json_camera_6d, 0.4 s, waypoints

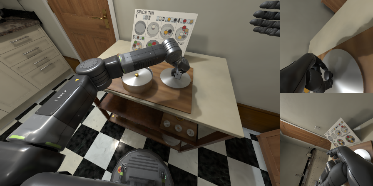R 322 -185 195, -99 -10 -5, 2 -60 80, 96, tips 15 -12 123, 21 106 124, 4 106 125, -13 107 122, -28 104 102. L 220 -115 565, -4 28 96, -99 13 -8, 11, tips 15 -29 124, 15 -67 125, 6 -44 71, -10 -40 63, -21 -39 56. Camera 429, -2 -61 -79
{"right": {"position": [0.322, -0.185, 0.195], "rotation": [0.105, -0.796, -0.596, 0.021, -0.598, 0.802], "gripper": 0.096, "thumb": [0.015, -0.012, 0.123], "index": [0.021, 0.106, 0.124], "middle": [0.004, 0.106, 0.125], "ring": [-0.013, 0.107, 0.122], "little": [-0.028, 0.104, 0.102]}, "left": {"position": [0.220, -0.115, 0.565], "rotation": [0.149, 0.952, -0.267, -0.988, 0.133, -0.078], "gripper": 0.011, "thumb": [0.015, -0.029, 0.124], "index": [0.015, -0.067, 0.125], "middle": [0.006, -0.044, 0.071], "ring": [-0.010, -0.040, 0.063], "little": [-0.021, -0.039, 0.056]}}

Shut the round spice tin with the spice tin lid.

{"right": {"position": [0.322, -0.185, 0.195], "rotation": [0.104, -0.795, -0.597, 0.021, -0.599, 0.801], "gripper": 0.096, "thumb": [0.015, -0.012, 0.123], "index": [0.021, 0.106, 0.124], "middle": [0.004, 0.106, 0.125], "ring": [-0.013, 0.107, 0.122], "little": [-0.028, 0.104, 0.102]}, "left": {"position": [0.210, -0.158, 0.505], "rotation": [0.151, 0.952, -0.265, -0.988, 0.136, -0.074], "gripper": 0.000, "thumb": [0.016, -0.039, 0.121], "index": [0.016, -0.057, 0.122], "middle": [0.006, -0.044, 0.067], "ring": [-0.010, -0.040, 0.059], "little": [-0.020, -0.040, 0.054]}}
